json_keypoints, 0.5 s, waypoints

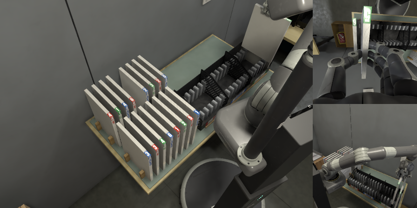R 547 -435 432, -2 8 -100, -30 95 8, 10, tips 0 -18 175, 30 16 178, 0 16 178, -30 16 178. Base. Camera -269 612 1261, 53 -23 -82, -42 -91 -2
{"arm": {"points": [550.1, -443.8, 551.3, 551.8, -449.0, 430.5, 542.8, -420.3, 432.9], "thumb": [0.0, -17.7, 174.9], "index": [30.3, 15.6, 177.6], "middle": [0.0, 15.8, 177.6], "ring": [-30.3, 15.8, 177.8]}, "base": [0.0, 0.0, 0.000]}

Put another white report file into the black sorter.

{"arm": {"points": [556.4, -442.1, 517.7, 560.5, -441.1, 397.4, 554.5, -422.1, 399.0], "thumb": [0.0, 2.1, 165.7], "index": [30.3, 4.9, 173.4], "middle": [0.0, 4.9, 173.7], "ring": [-30.3, 4.1, 173.0]}}
